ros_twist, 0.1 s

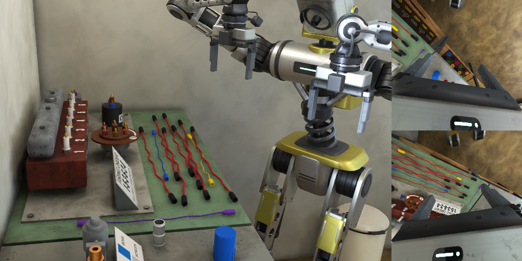R 308 -147 329, 0 0 -100, 0 100 0, 110. L 356 191 282, 0 0 -100, 0 100 0, 110. Base. Camera 1308 564 608, -72 -60 -35, -65 76 4

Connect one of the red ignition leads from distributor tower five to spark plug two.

right_twist: {linear: {x: 0.000, y: 0.000, z: 0.000}, angular: {x: 0.00, y: 0.00, z: 0.00}}
right_gripper: {position: 0.110}
left_twist: {linear: {x: 0.006, y: -0.005, z: 0.001}, angular: {x: 0.00, y: 0.00, z: 0.00}}
left_gripper: {position: 0.110}
cmd_vel: {linear: {x: 0.030, y: 0.001}, angular: {z: -0.53}}
